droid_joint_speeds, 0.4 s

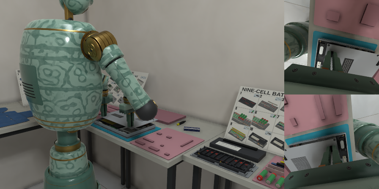R joints 22 35 -55 125 80 -129 22, 290 -150 62, 3 -1 -100, -100 2 -3, 7. L joints 62 31 -100 120 81 -100 35, 293 91 62, 3 0 -100, 100 -2 3, 7. Torso joints 399. Base. Camera -538 -1046 506, 70 68 -22, 70 -71 1

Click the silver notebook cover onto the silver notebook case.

[-0.13, 0.05, -0.06, 0.11, -0.14, 0.06, 0.04, 1.00, -0.08, 0.00, -0.07, 0.09, -0.11, -0.01, 0.10, 1.00, 0.000, 0.000, 0.000, 0.000]
